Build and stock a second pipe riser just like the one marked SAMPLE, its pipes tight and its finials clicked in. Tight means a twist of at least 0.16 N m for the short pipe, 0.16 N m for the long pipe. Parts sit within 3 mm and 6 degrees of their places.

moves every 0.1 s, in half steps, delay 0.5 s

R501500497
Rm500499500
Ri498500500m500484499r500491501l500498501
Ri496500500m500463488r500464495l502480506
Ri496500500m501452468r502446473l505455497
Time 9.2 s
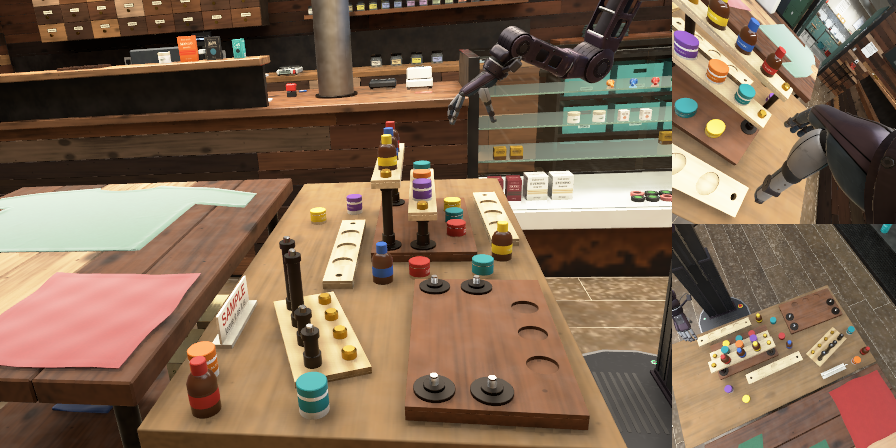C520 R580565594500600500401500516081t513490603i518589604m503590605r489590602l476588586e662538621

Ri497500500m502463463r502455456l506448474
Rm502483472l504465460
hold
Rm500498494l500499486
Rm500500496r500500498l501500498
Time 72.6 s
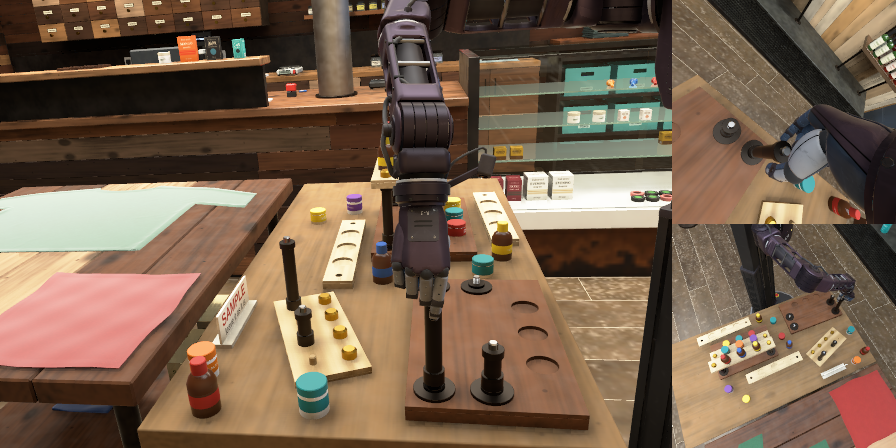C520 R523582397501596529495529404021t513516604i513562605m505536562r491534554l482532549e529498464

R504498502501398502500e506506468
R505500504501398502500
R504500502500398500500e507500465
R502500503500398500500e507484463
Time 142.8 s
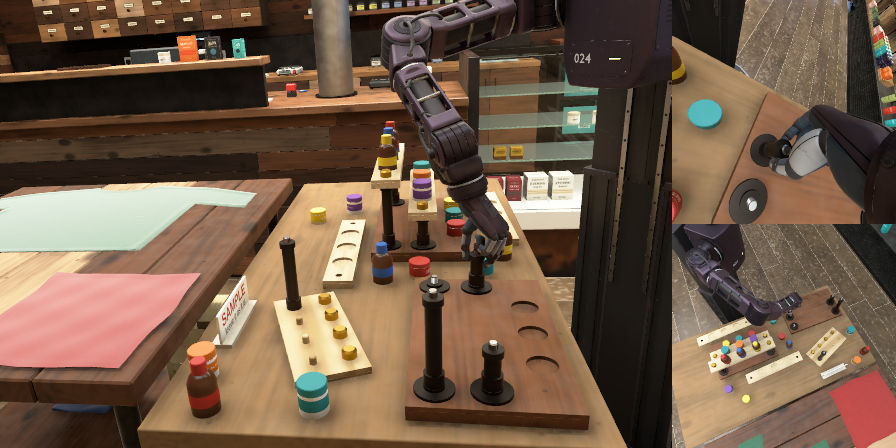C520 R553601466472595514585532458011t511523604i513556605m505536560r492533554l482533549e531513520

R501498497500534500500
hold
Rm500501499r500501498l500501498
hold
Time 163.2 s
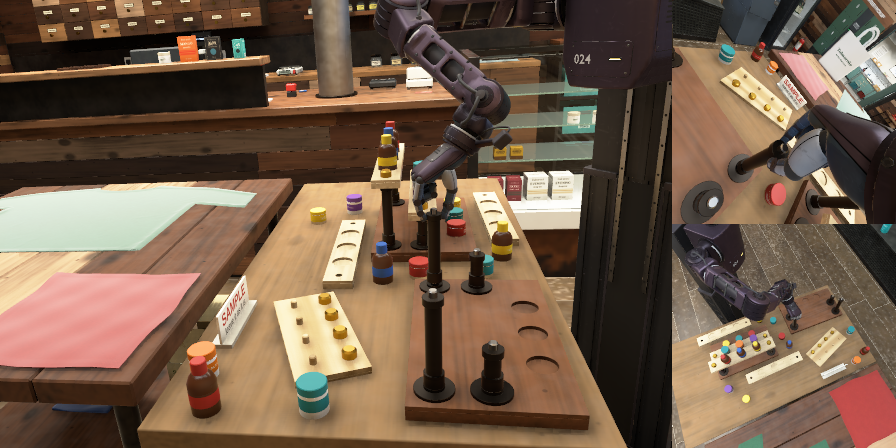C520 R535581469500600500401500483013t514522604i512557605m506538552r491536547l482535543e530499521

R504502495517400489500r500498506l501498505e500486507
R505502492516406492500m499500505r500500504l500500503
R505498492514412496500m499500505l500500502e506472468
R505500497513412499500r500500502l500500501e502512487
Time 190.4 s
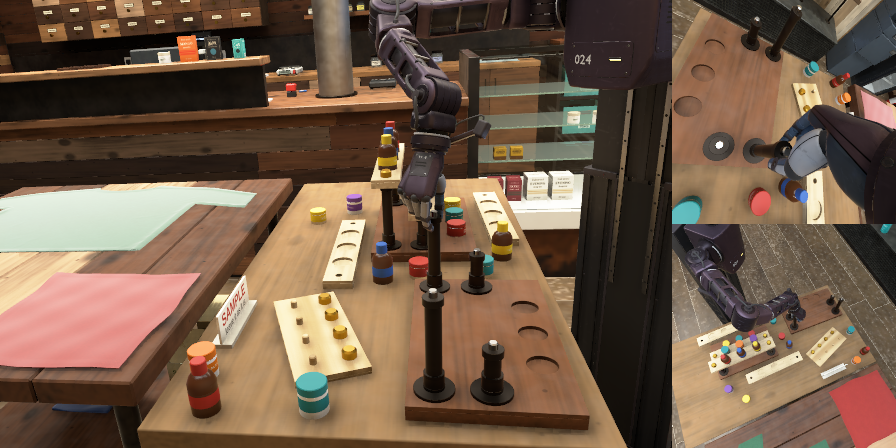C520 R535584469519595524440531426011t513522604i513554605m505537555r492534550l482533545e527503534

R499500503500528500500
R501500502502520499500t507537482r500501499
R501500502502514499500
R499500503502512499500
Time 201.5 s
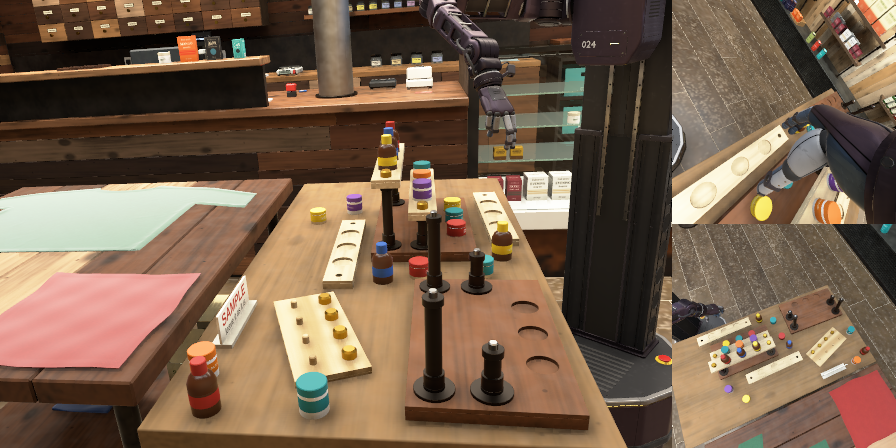C520 R588572564496599513527514405077t512495605i520585605m505585605r492534556l482533550e567494636

R500530504496460498500
R501532502496460498500
R501532502496462498500
R499534503497462499500
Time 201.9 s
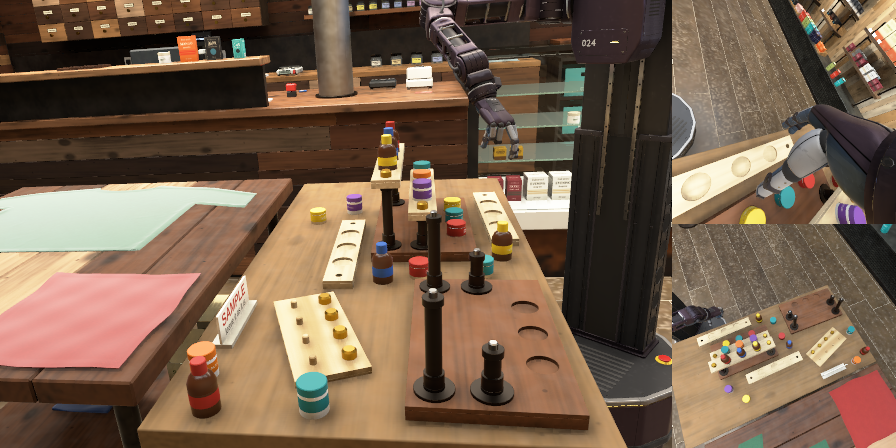C520 R588578564494599508553510416079t512493604i520585605m505585605r492534556l482533551e566501636

R499534503499462498500
R502536503498462497500
R499538503498462497500e512530469
R499542503498462497500
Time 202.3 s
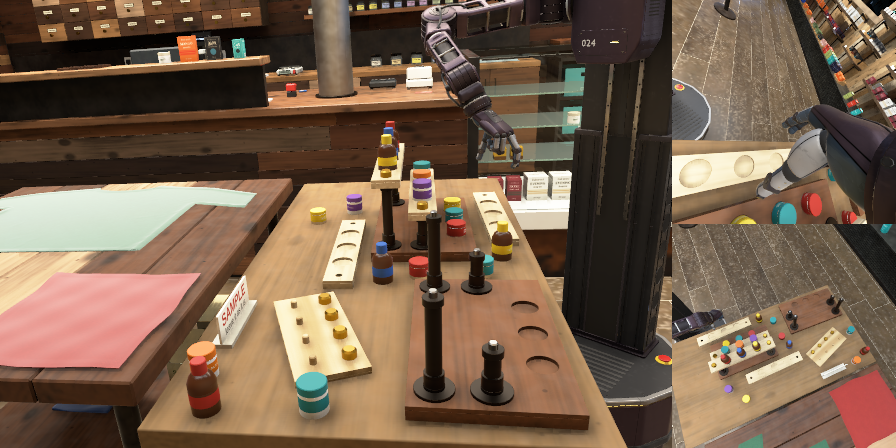C520 R588585565495600505574507433079t512493604i520585605m505585605r492534556l482533551e567510636

R499544503499464498500
R501548502499468498500
R501552502499474498500
R501552502499482498500
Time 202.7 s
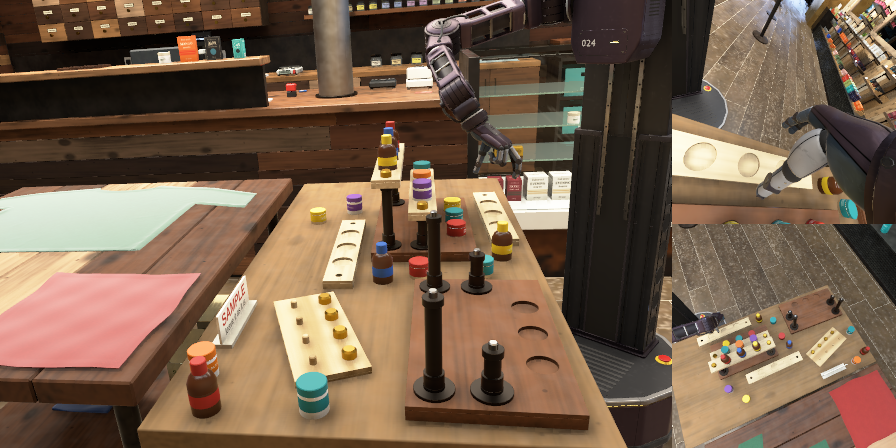C520 R587592566496600502589504455079t512493604i520585605m505585605r492534556l482533551e569518632

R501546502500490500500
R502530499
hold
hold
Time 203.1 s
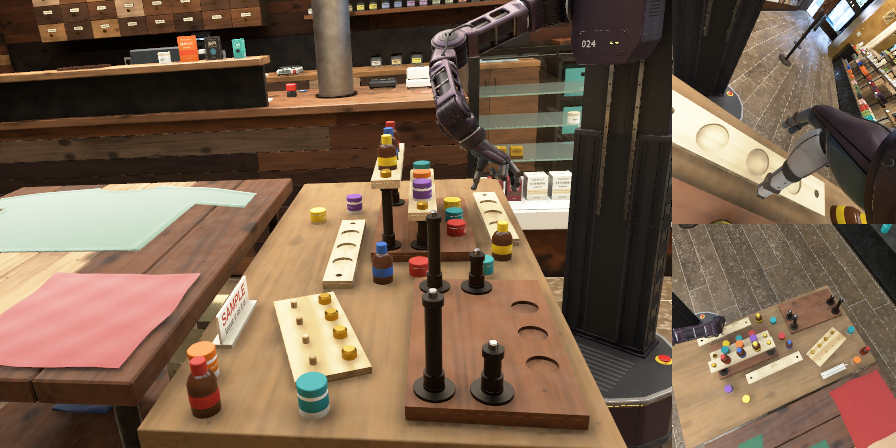C520 R587602566499600500598501480079t512493604i520585605m505585605r492534556l482533551e573525625

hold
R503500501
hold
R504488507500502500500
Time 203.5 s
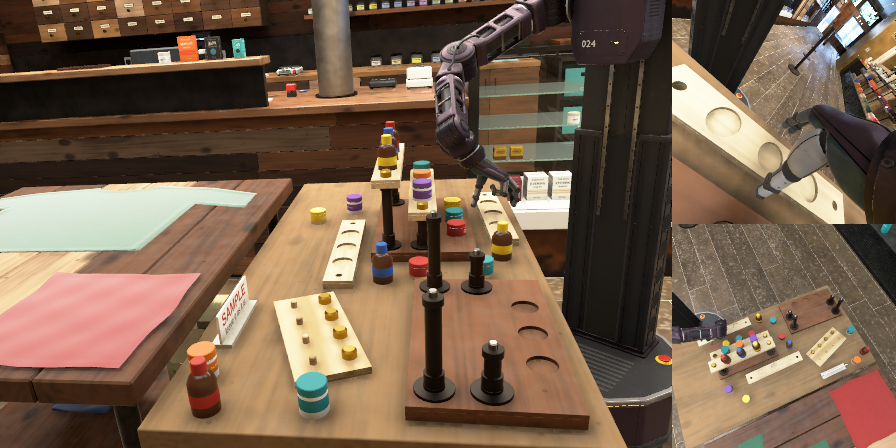C520 R587611566500600500599500489079t512493604i520585605m505585605r492534556l482533551e577532620

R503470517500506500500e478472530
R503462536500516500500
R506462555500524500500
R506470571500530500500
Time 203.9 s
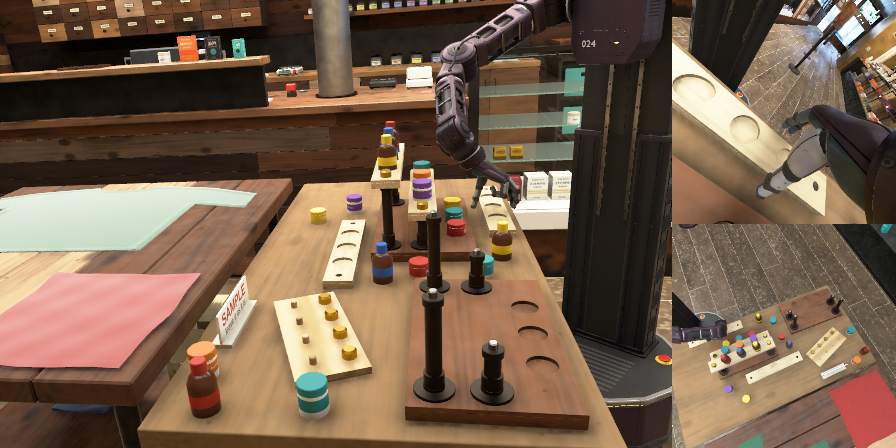C520 R587612566500600500599500489079t512493604i520585605m505585605r492534556l482533551e577532620

R505476580500536500500
R504484582500538500500
R500488580499538498500e497474598
R496492578501538497500
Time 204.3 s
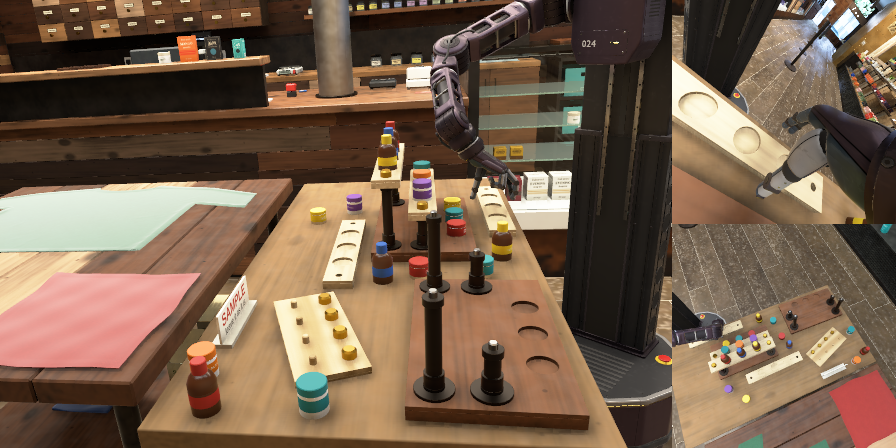C520 R587607570500600500599500484079t512493604i520585605m505585605r492534556l482533551e573528626

R491494574502538499500
R488498571500538500500
R485498571500538500500
R481500568500538500500
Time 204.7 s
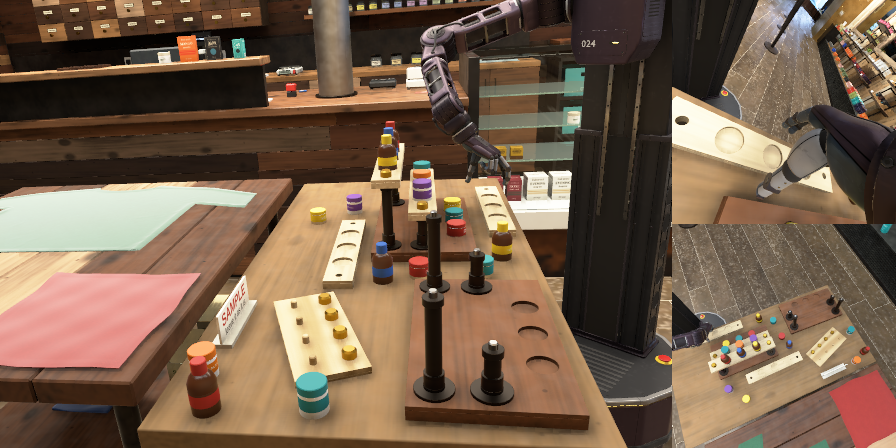C520 R587602586499600500592501460079t512493604i520585605m505585605r492534556l482533551e569522648

R477500566500538500500
R474502561500538500500
R470502558500538500500
R468504558500538500500
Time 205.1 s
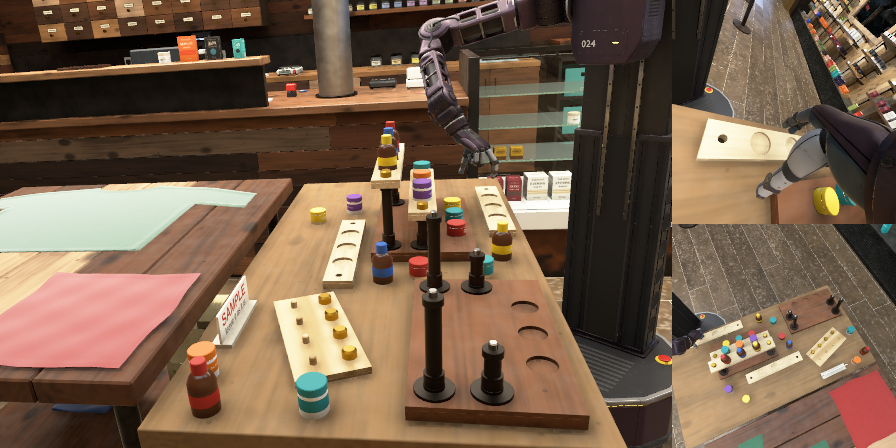C520 R585601603499600500575500434079t512493604i520585605m505585605r492534556l482533551e571517667

R464504555500538500500
R460504553500538500500
R458504550500538500500
R456504546500538500500
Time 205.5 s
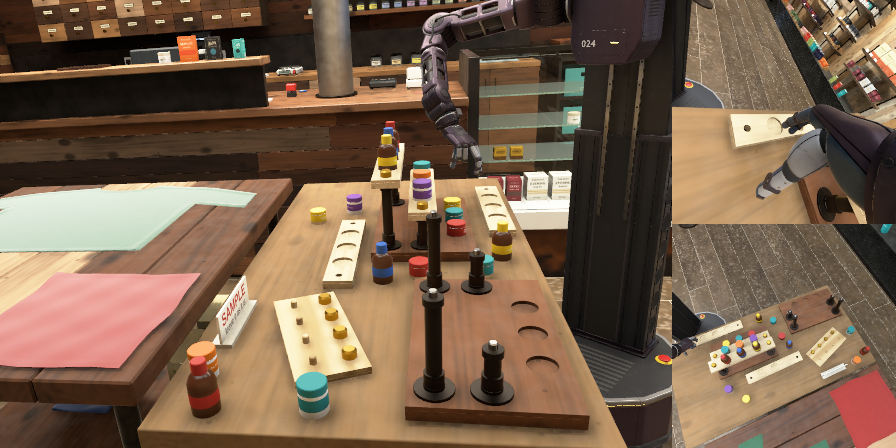C520 R580601615499600500557500418079t512493604i520585605m505585605r492534556l482533551e576514682

R451504542501538502500
R445504541503538501500
R443504540500538500500
R440504537500538500500
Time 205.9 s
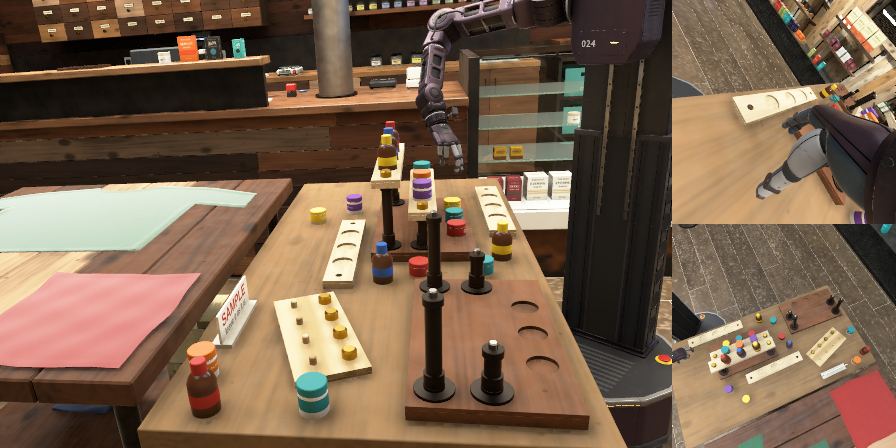C520 R571602629500600499529500404079t512493604i520585605m505585605r492534556l482533551e582511691

R438504533500538500500
R434504529500538500500
R431504529501538502500
R427502526501538502500
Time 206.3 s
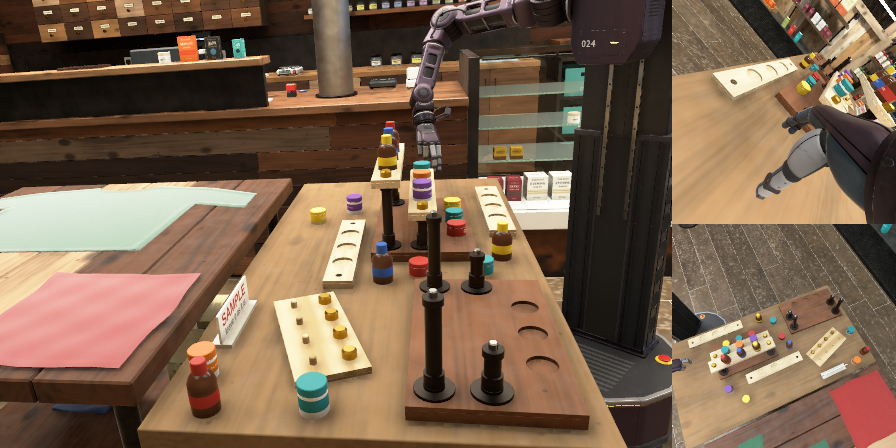C520 R560603638500600500501500400079t512493604i520585605m505585605r492534556l482533551e584509695

R425502523501536502500
R427502519500534500500
R434502515500532500500
R447502509501526502500e492522484
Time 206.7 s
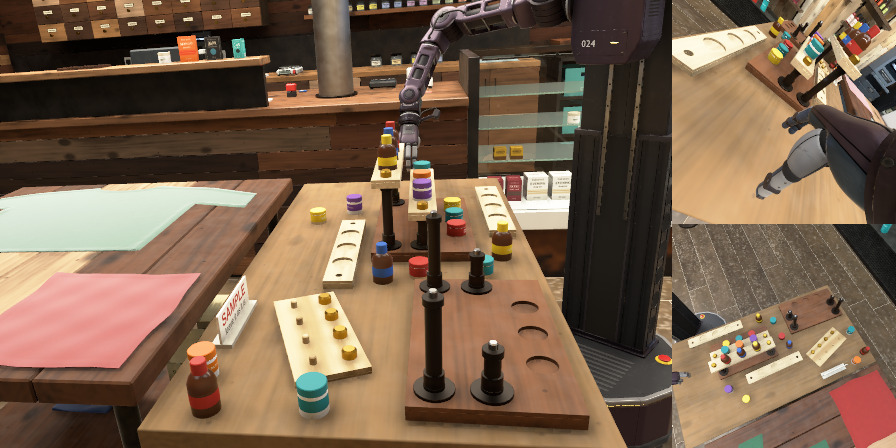C520 R548604644500600500477500403079t512493604i520585605m505585605r492534556l482533551e584510695

R462500507501518502500e499520491
R477500505501510502500
hold
hold
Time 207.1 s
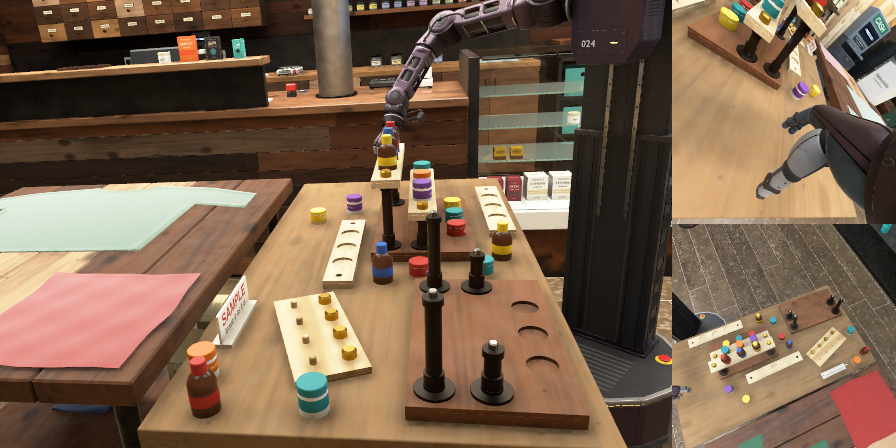C520 R533605649500600500453500412079t512493604i520585605m505585605r492534556l482533551e582513691

hold
R502498499
hold
R502498499500502500500
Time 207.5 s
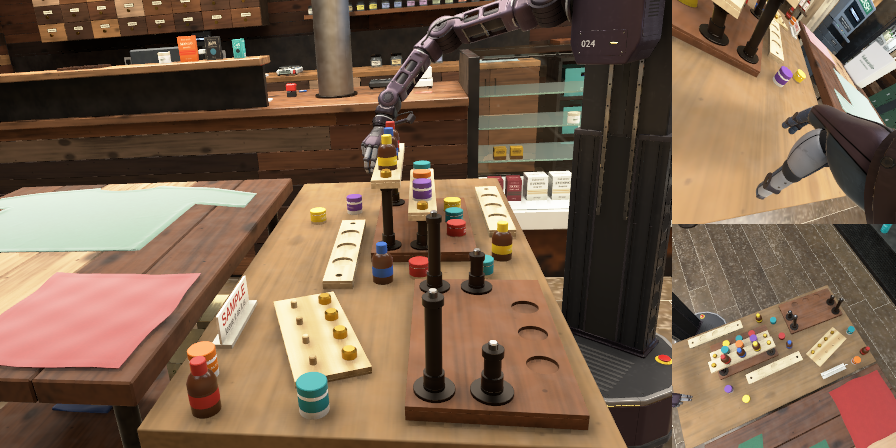C520 R524605652500600500441500420079t512493604i520585605m505585605r492534556l482533551e581516689

R499498498
hold
R501498497
hold
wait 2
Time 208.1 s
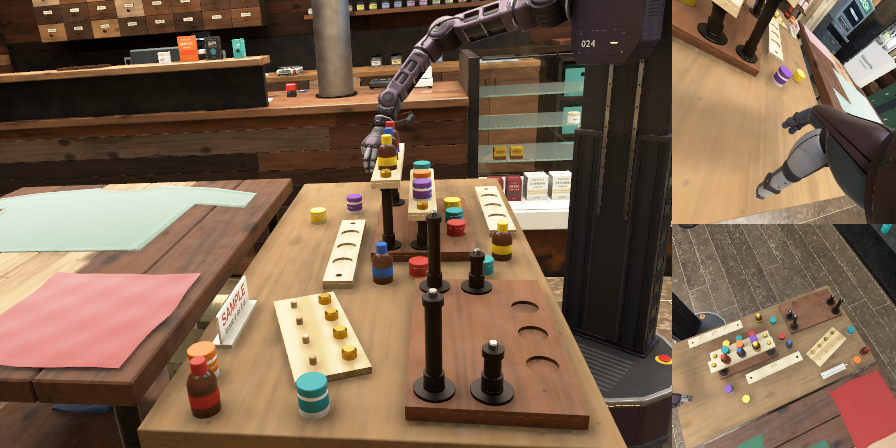C520 R523605651500600500440500420079t512493604i520585605m505585605r492534556l482533551e581516689

B501501499
B502505496
B504510492
B507515488
B509520485
B511525481
B513529477
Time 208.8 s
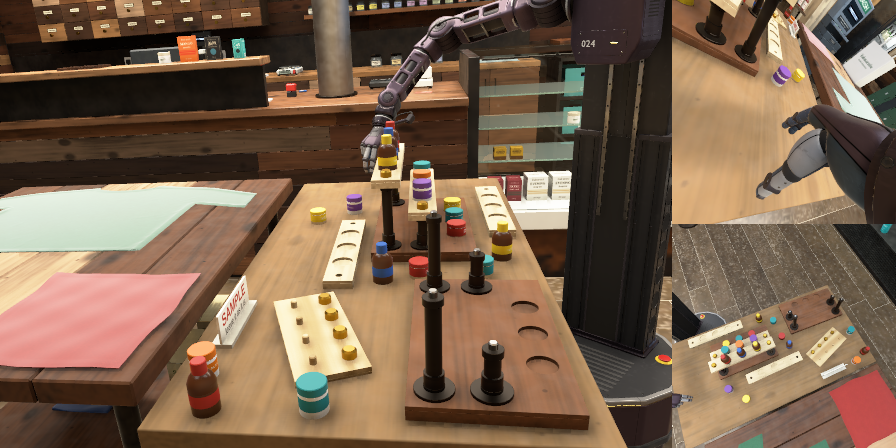C520 R523605651500600500440500420079t512493604i520585605m505585605r492534556l482533551e581517688

B515533474
B517537471
B520542467
B522545464
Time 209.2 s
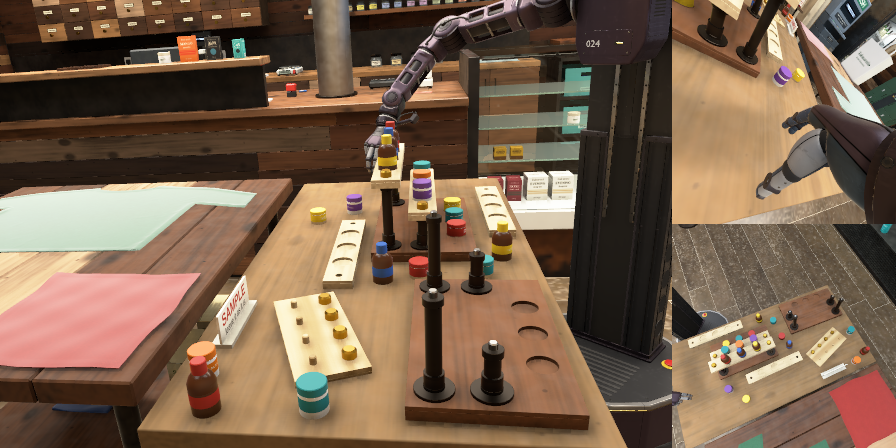C520 R526605651500600500437500422079t512493604i520585605m505585605r492534556l482533551e585516685

B523548462
B525552458
B526554456
B527557454
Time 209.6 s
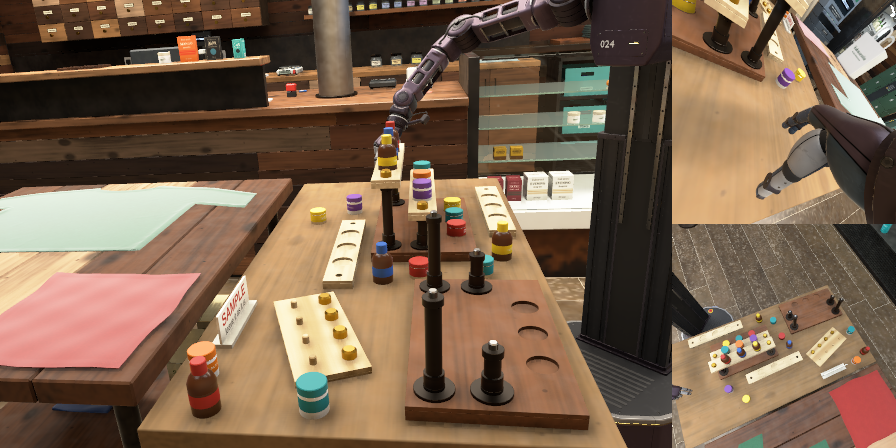C520 R533605648500600500431500427079t512493604i520585605m505585605r492534556l482533551e595516678

B529560453
B530562451
B531563449
B531563449
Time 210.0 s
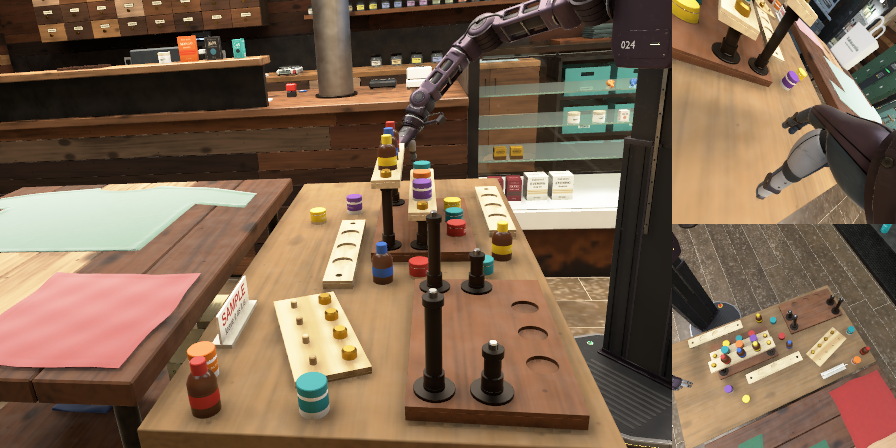C520 R543605643500600500423500436079t512493604i520585605m505585605r492534556l482533551e608516666

B532566448
B532566448
B533566447
B533565447
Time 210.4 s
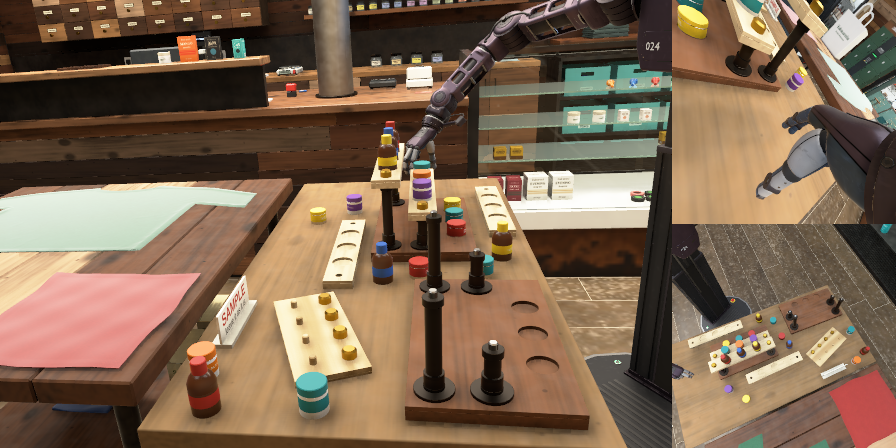C520 R555605635500600500415500448079t512493604i520585605m505585605r492534556l482533551e623517648

B532566447
B531565448
B531564449
B531562450
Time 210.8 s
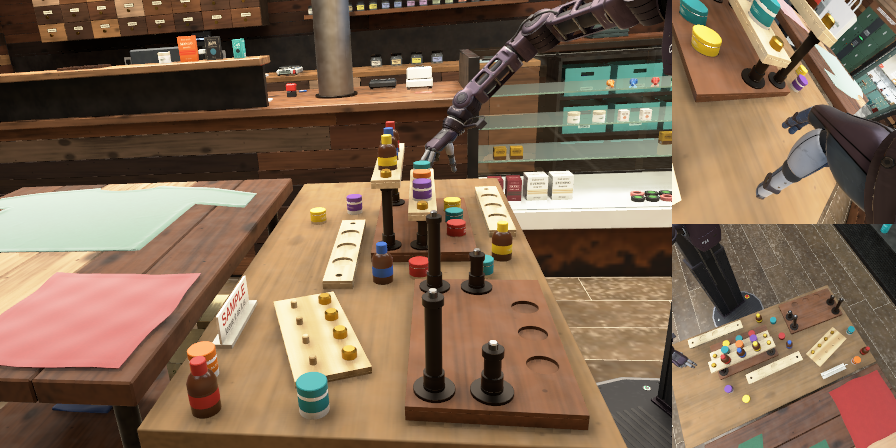C520 R565605626500600500408500460079t512493604i520585605m505585605r492534556l482533551e635517627

B530561452
B528558454
B526555456
B525552458
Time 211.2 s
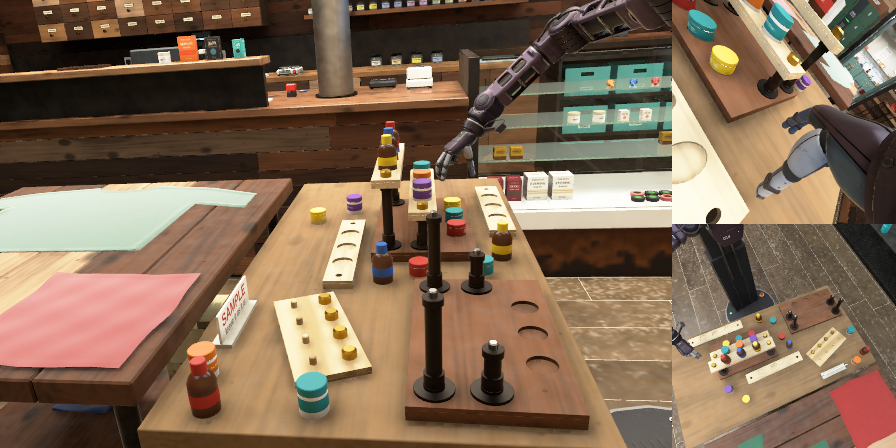C520 R576605613500600500403500478079t512493604i520585605m505585605r492534556l482533551e644517604

B524549461
B522546464
B520542466
B518538469
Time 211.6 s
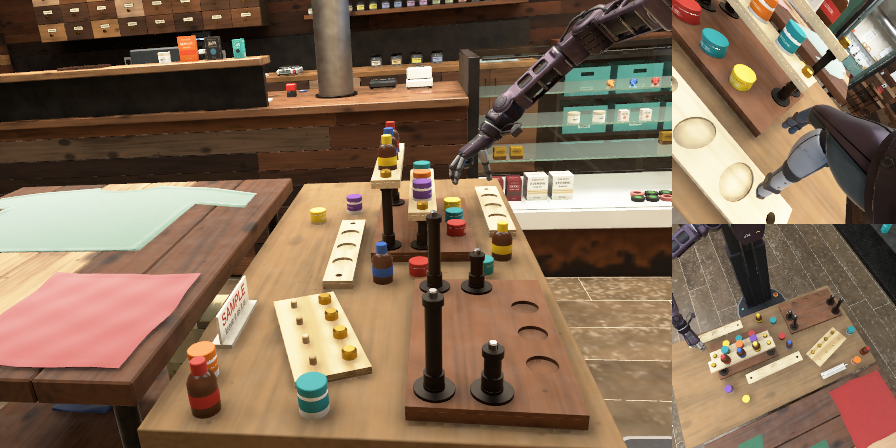C520 R582605600500600500400500492079t512493604i520585605m505585605r492534556l482533551e649517581

B516534473
B513530477
B511526480
B509522483
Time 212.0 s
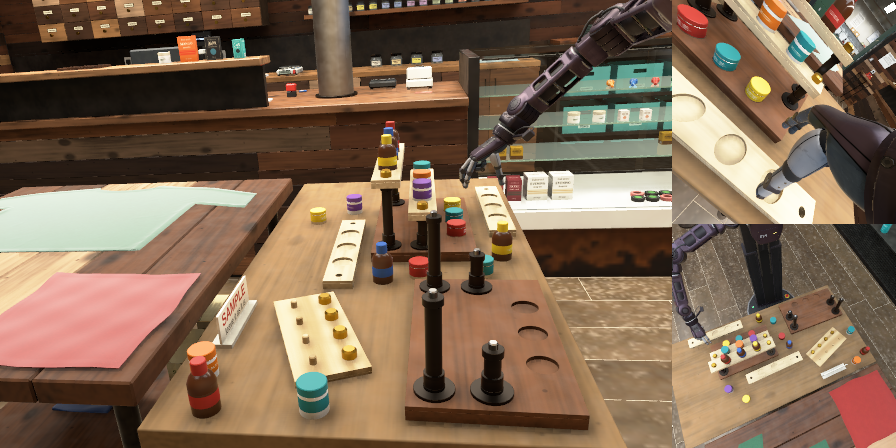C520 R587605589500600500400500504079t512493604i520585605m505585605r492534556l482533551e650517563

B508516487
B505511491
B503506495
hold
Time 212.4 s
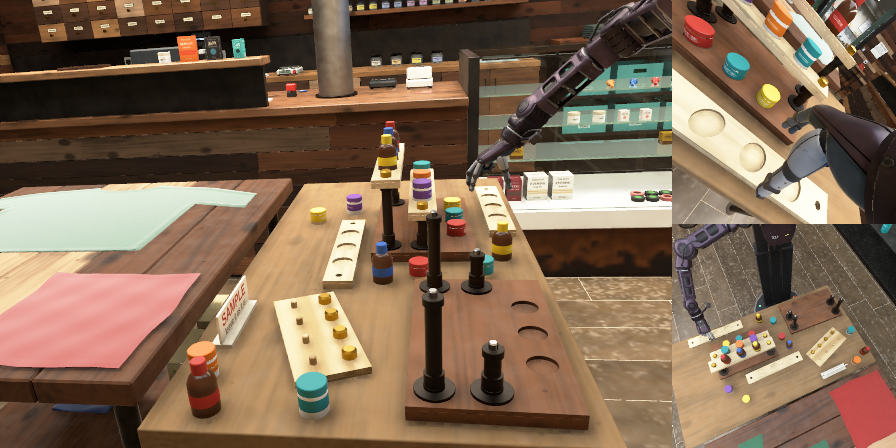C520 R589605582500600500401500513079t512493604i520585605m505585605r492534556l482533551e650517549

hold
hold
hold
R497510499500496500500
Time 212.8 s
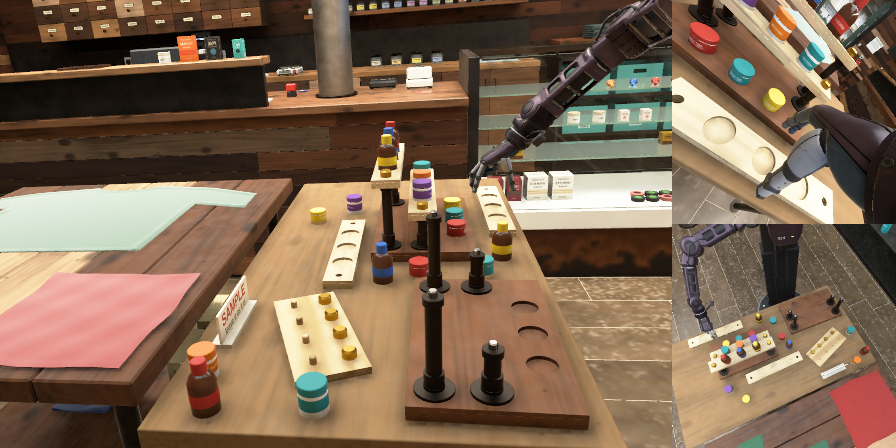C520 R590605578500600500401500517079t512493604i520585605m505585605r492534556l482533551e649517543

R497524499500494500500
R497530499500494500500
R498524501
R499514498
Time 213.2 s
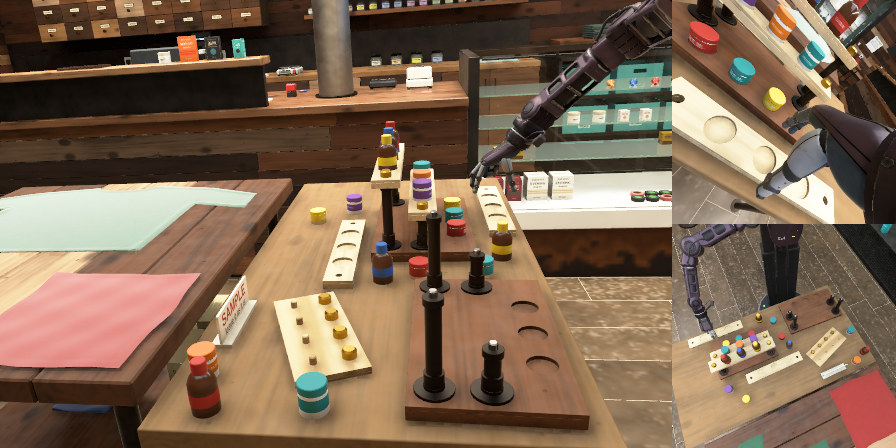C520 R590605578500600500402500517079t512493604i520585605m505585605r492534556l482533551e649517543

hold
hold
hold
hold
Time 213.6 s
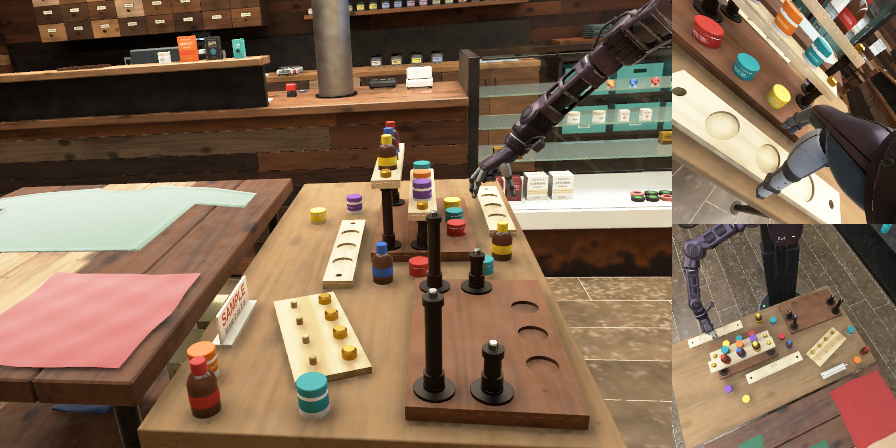C520 R590609578500600500401500514079t512493604i520585605m505585605r492534556l482533551e647521542

R499514498502498499500t500505500i500495500m500495500e499526494
R499528498
R501532497i500495500m500495500
R499522498t500504500i500496500m500495500
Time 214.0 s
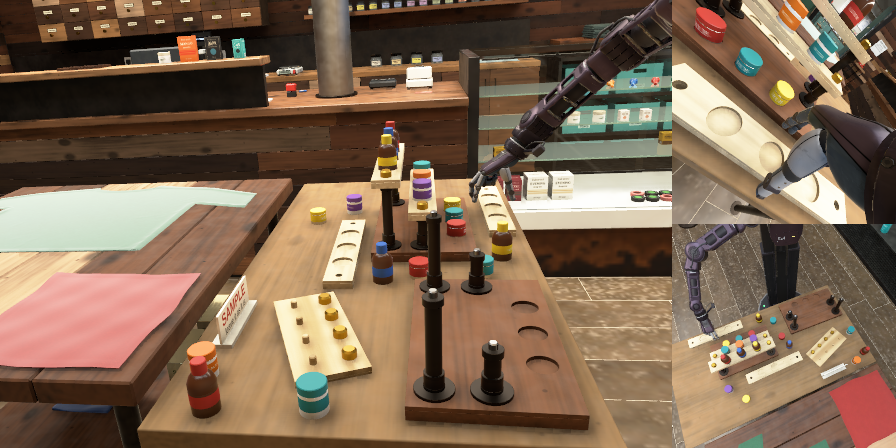C520 R590611578500600500401500514079t512493604i520585605m505585605r492534556l482533551e646522542

R499512498t500504500i500495500m500495500
R501504497t500505500m500495500
Rt500504500i500496500m500495500
Rt500504500i500495500m500495500
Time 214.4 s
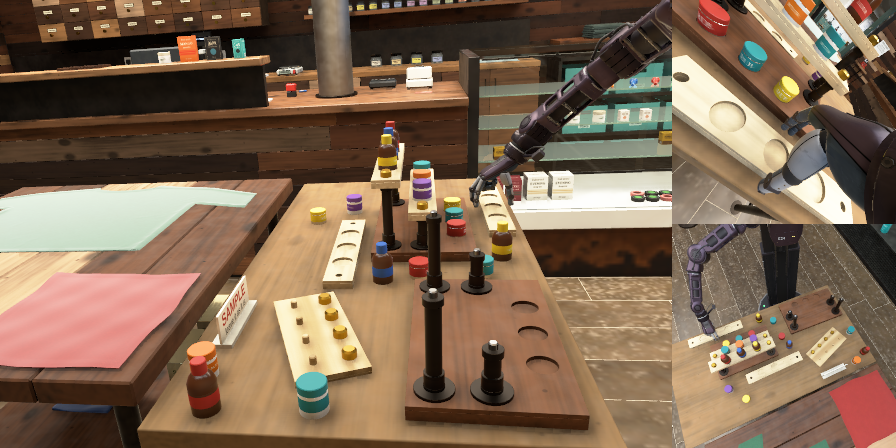C520 R589614578500600500401500513072t512497605i520581605m505582605r492534556l482533551e646526540

Rt500504500m500495500
Rt500504500i500495500m500498500
Rt500507500i500497500m500497500l500500499
Rt501521499i499491500m500491499r500500498l500500498
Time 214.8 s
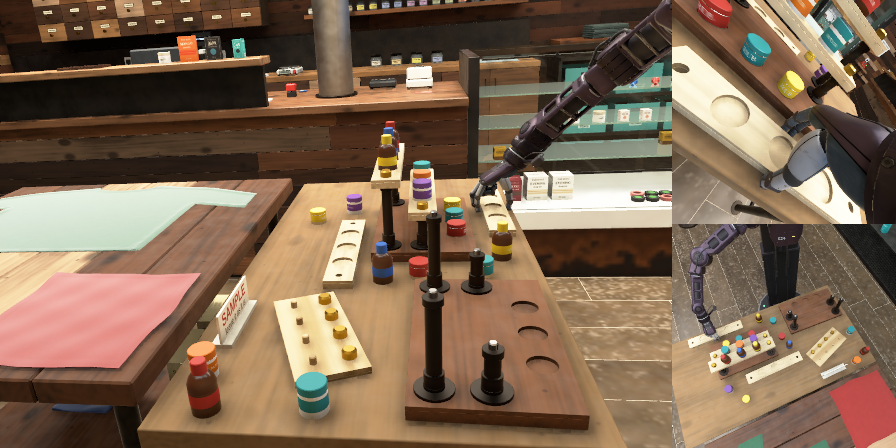C520 R589618578500600501401500513060t512502605i520576605m505575605r492534556l482533551e644529539

Rt502534494i499484499m500484497l501500498
Rt503537492i499482498m500482496r500500497l501500498
Rt503537491i499481497m500481495l501501498
R498484497r500500498
R497460495r500500498l500500498e521474508
R495434491r500500498l500500498e535456511
R492414484
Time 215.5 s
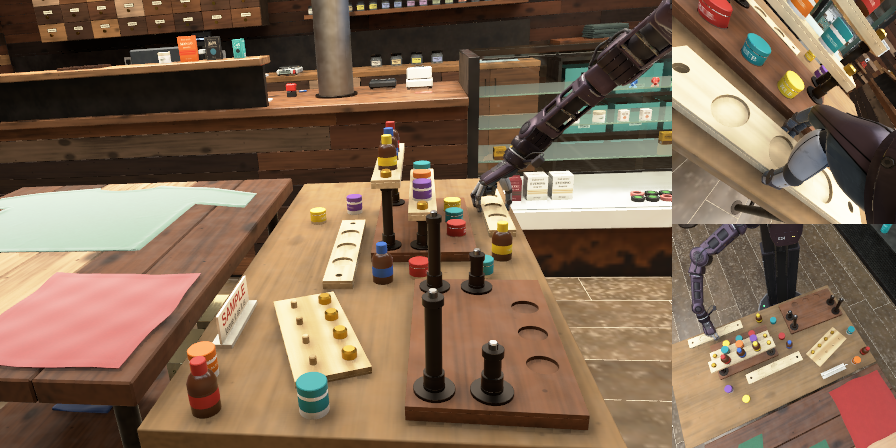C520 R590618578500600501401500513053t512506605i520572606m505572605r492534554l482533549e644529539

R483404473r500500498l500500498
R475402459
R465404444
R458414432r500501498l500501499
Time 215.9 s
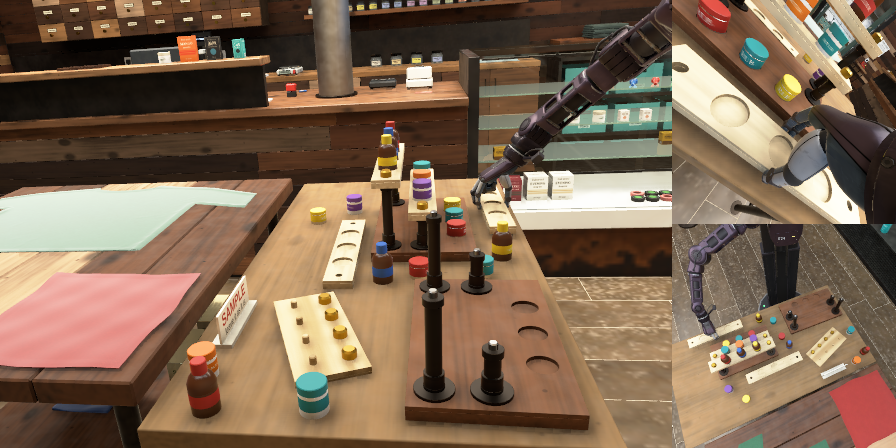C520 R589615578500600501401500513052t513507605i520571605m506571605r492534552l483533547e646527540

R453424421
R452436415
R449444409
R450452404
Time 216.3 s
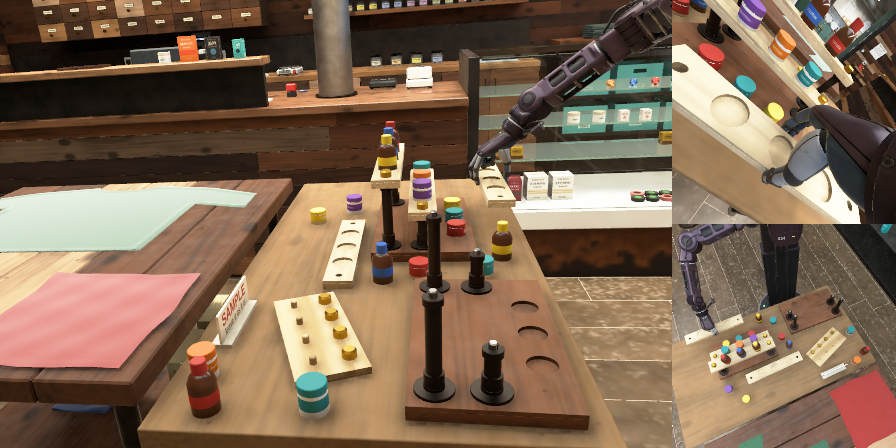C520 R587599574500600501401500513052t513507605i520571605m506571605r492534550l482533545e654512543

R452460403500502500500r499501499l500501499
R451466398
R454470395
R455474394
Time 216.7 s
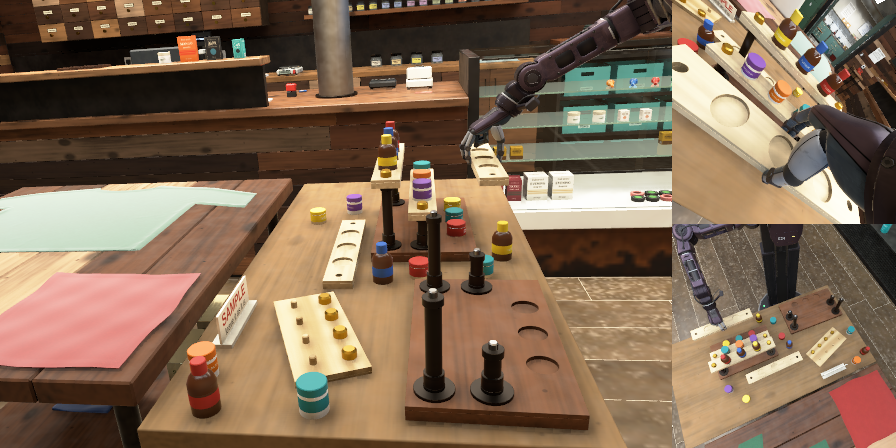C520 R577580558500600501401500513052t513507605i520571605m506571605r492534548l482534544e658505543

R458476394e441528504
R461480392
R464484388
R467488389e414538490
